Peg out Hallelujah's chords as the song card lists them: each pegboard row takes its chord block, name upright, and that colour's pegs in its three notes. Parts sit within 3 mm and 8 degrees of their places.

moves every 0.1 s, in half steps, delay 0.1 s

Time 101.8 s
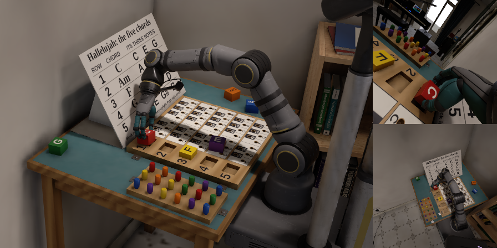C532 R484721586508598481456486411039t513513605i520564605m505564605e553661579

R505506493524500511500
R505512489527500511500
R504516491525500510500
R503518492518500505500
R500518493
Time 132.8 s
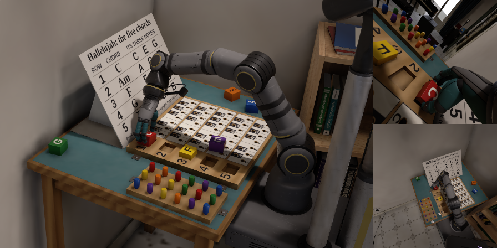C532 R485724585501600498455498411040t512510604i520562605m505562604e553657565

R499502497t502528495i499491499m500492499
R500492500500500500500t502529494i499490499m500492498
R500482500m500491498
R499476502i499489498
R499476502i499487497m500488497
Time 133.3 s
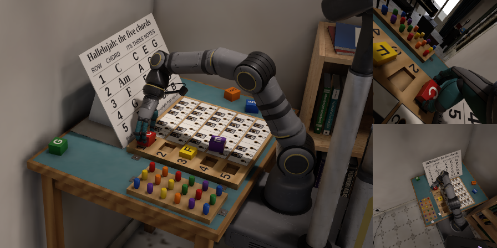C532 R485722585501600498455498411039t512512604i520564606m505564605e553656565

R501484503
R502492501
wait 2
R500498500
hold
Rt503526494m499488496
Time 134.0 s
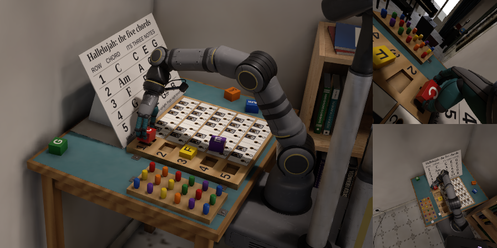C532 R485720585501600498455498411039t512512604i520564605m506564605e554656565

hold
hold
R505482506500506500500
R510468510500514500500
R520464516504534498500
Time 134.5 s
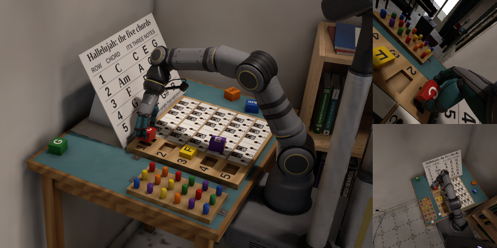C532 R485718585501600498453498412039t512512605i520564605m505564605e554656565

R529472522507554497500
R532482524508568496500
R532490524506574495500
R530494523505576493500
R529496522506578492500
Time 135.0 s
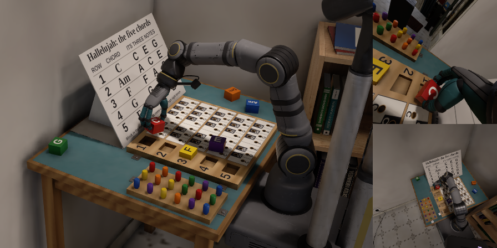C532 R491714590504600501419504441039t512512605i520564605m505564605e569649561

R527498521506578492500
R526500522506578492500t504526494
R527502524503578492500
R527504524503576492500
R531512526501576491500
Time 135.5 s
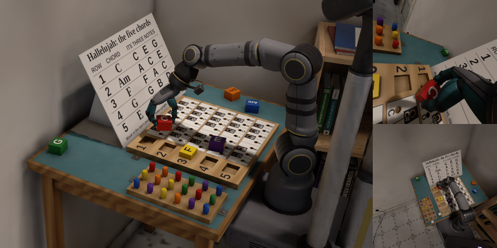C532 R497714594510599500401510487039t514512605i520564605m505564605e581646560

R531522526501574491500
R526534522500554493500
R518540517
R510532510501512498500
hold
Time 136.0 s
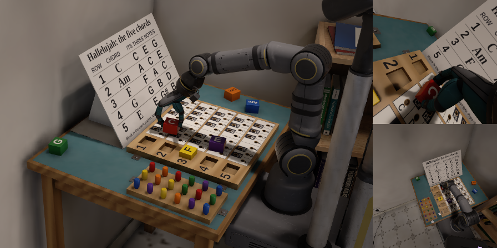C532 R502720598514599496404515525039t514512605i520564605m505564605e587646560

hold
R500502500
Rt501526494
hold
R499500502
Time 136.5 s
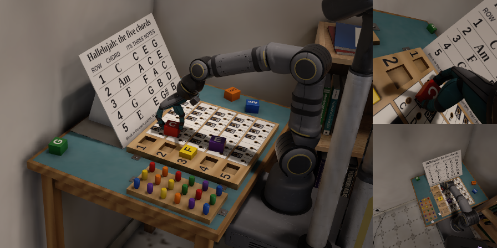C532 R503721598514599496405515526039t513512605i520564605m505564605e587646560

hold
hold
R499504502
R500506500
R500508500
hold
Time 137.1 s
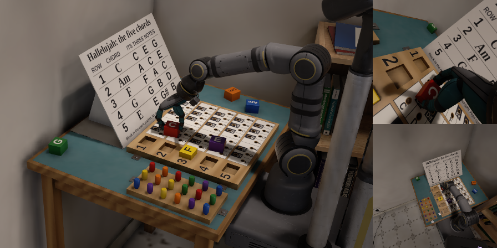C532 R503722598514599496405515526039t513512605i520564605m505564605e586646560

R499504502
hold
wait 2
R500500500t501513498i500493499m500494499
Rt499500500i500499500m500499500
R500498500t500499500i500501500m500501500
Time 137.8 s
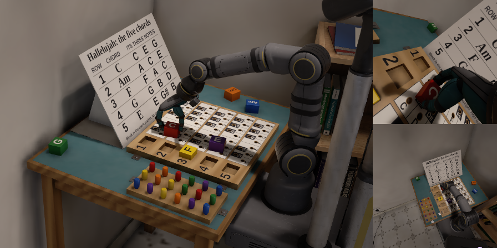C532 R503723598514599496405515526039t513512605i520564605m505564605e586646560

R499494502t500499500i500502500m500502500
R501480503499504502500t500499500i500503500m500502500
R501468503501512503500i500501500
R502466501501534503500t500495500i500506500m500506500
R502472501502554504500t500494500i500508500m500508500
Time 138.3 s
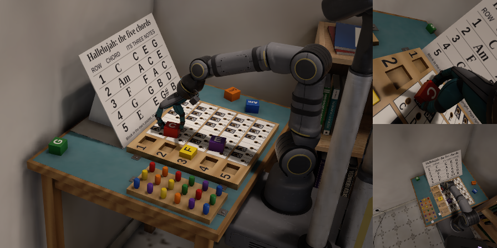C532 R503720598514599496405514528045t512509605i520567605m505567605e587646560

R502480501503570507500
R501484503504576508500
R501488503505578506500
R501488503505580506500
R502490501507580505500
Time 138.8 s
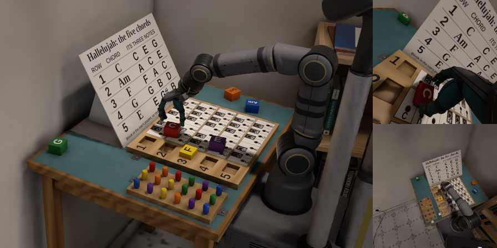C532 R503716598507600493430510570058t512504605i520574605m505574605e591646557

R502488501507580505500
R500488500507580505500t500501500
R502490501508580503500
R502488501508580503500
R502488501509578501500
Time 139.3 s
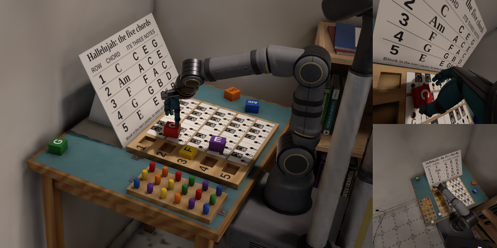C532 R503714598501600496478505597058t512504605i520574605m505574605e584646557

R503490499507570500500
R503494499506560499500
R502498501503540499500
hold
hold
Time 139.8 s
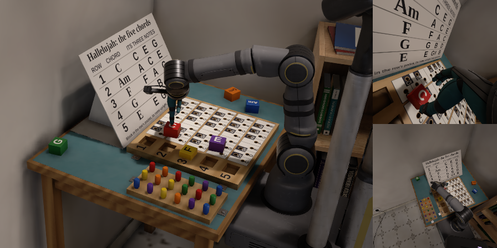C532 R504712598500600499518501598058t512504605i520574605m505574605e577647558

R500502500
hold
hold
hold
R497510498500504500500
R495520494500506500500
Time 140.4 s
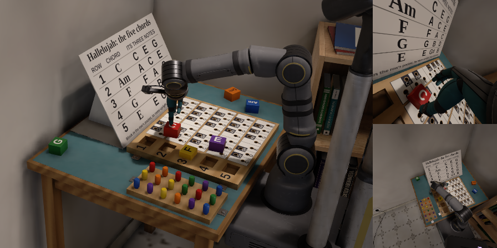C532 R504712598500600500522500598058t512504605i520574605m505574605e576647558

R495534494500506500500
R498544496t500502500i500497500m500497500
R500540500t500504500i500495500m500495500
R500532500
R500520500t500504500i500495500m500495500
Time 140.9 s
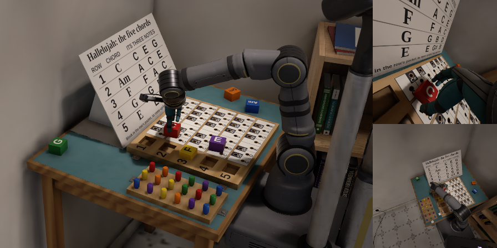C532 R503719597500600500525500597052t512506605i520571605m505571605e573647558

R499512502t500504500i500495500m500495500
Rt500504500i500495500m500495500
Rt500504500i500495500m500495500
Rt500504500i500495500m500495500
Rt500504500i500495500m500495500
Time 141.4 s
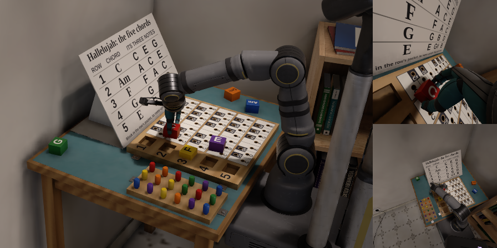C532 R503721597500600500524500597040t512512605i520564605m505564605e572648558

Rt500504500i500495500m500495500
R500498500t500501500i500499500m500499500
R500494500t501507499i499497499m500497499
R500486500t501514498i499495499m500495498
R497472501500498500500t501518496i499492498m500492497
R492460497502490501500
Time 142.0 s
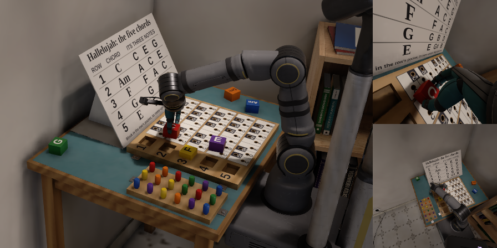C532 R503720597500600500524500597034t513514605i520561605m505561605e573647558

R483460489503470502500t501517496i499490498m500491497
R475468483507448505500
R470480480507432507500t501517497
R470488480507426507500
R472494481506424509500
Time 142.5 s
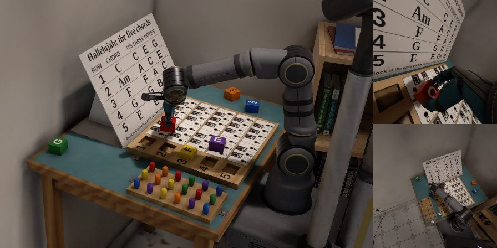C532 R500714595498600502501498600034t512514604i520560605m506561605e578646557

R474496482505424511500
R475498483504422512500
R475498483504422512500
R475500483502422511500
R472502484499424512500
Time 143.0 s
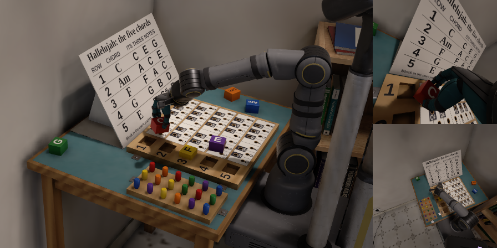C532 R494713591490599503450493586034t512514604i520560605m506560605e588646556

R469508481499424512500
R466512482498426513500
R471522485499444512500
R477528491500464507500
R486524495
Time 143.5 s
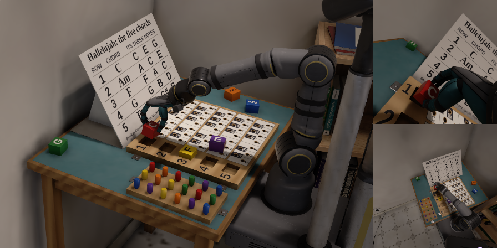C532 R488715586483598495414488550034t512514604i520560605m506560605e590646558

R492516497
R497508501499498502500
hold
hold
R500500500
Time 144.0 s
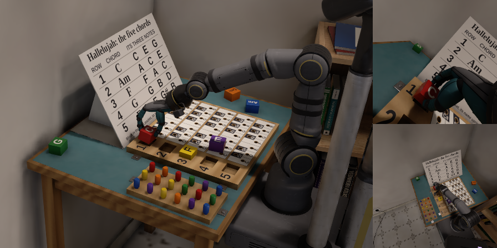C532 R486719586481598494411486544034t512514604i520560605m506560605e588646559

hold
hold
hold
R498502506
R499502509497502501500
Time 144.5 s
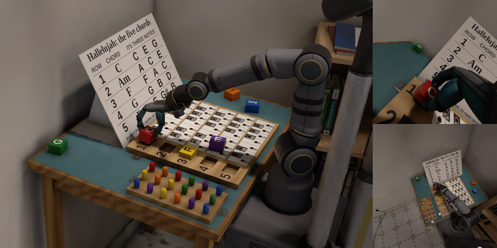C532 R486719586481598494411486544034t512514604i520560605m506560605e588646559

R499506509
R498508506
R499510502
R501508503
R505506503t503518497i499492499m499492498
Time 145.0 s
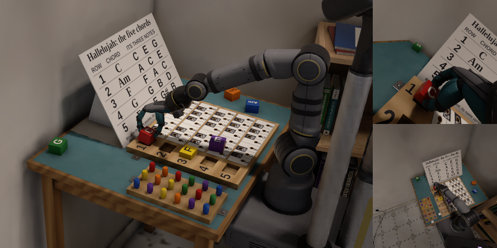C532 R486720587481598493412486545034t512514604i520560605m506560605e587646559

R509504504
R509504504502500497500
R505504503504500491500
R497506501507500483500
R494508498509500477500t501516497i499490498m500490497
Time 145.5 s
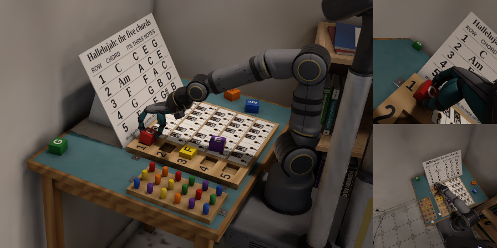C532 R487721587483598494411487544033t513515605i520562606m505561606e587646559

R491512496511500473500
R491514496510500475500
R492516497505500482500
R496514499
R497510501
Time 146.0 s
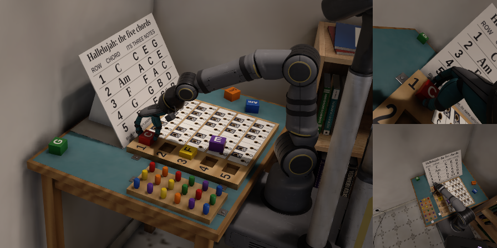C532 R485724587499600499410499544034t513515605i520561606m506561606e580646558

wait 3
Rt501513498i500493499m499493498
Rt500504499i500498499m500498499
R500498500t500499500i500501500m500501500
R500494500t500499500i500501500m500501500
R498478499t500498500i500502500m500502500
